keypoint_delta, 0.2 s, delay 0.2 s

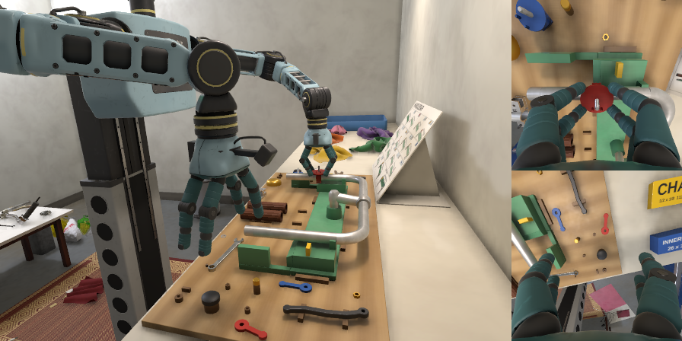R -58 199 438, -1 100 0, -54 0 -84, 112, tips 19 -66 131, 19 66 131, -19 66 131, -19 -66 131. L 182 274 960, 2 100 -1, 95 -2 -31, 29, tips 19 23 131, 19 -23 131, -19 -23 131, -19 23 131. Base. Camera 364, -2 26 96, 100 6 0

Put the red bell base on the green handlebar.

R500500500500500500500500500t500500500i500500500m500500500r500500500 L505500498488501505516500496t500495499i500510497m500509498r500490497 B500500500
